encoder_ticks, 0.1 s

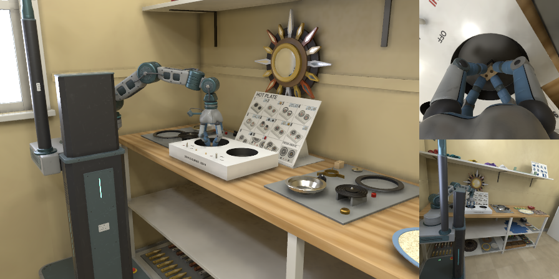R joints 88 52 51 57 0 72 -52, -322 -495 63, 0 0 -100, 3 -100 0, 17, tips 0 -18 155, 24 0 156, 0 18 155, -23 0 156. Torso joints 588. Base. Camera -1688 442 505, 80 -54 -25, -56 -83 -2
3044,2641,2623,2701,2053,2866,1456,17,0,-18,155,24,0,156,0,18,155,-23,0,156,588,0,0,2048

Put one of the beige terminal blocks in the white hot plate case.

3045,2641,2624,2701,2052,2866,1456,14,0,-18,155,22,-1,155,1,17,154,-21,-1,155,587,0,0,2048
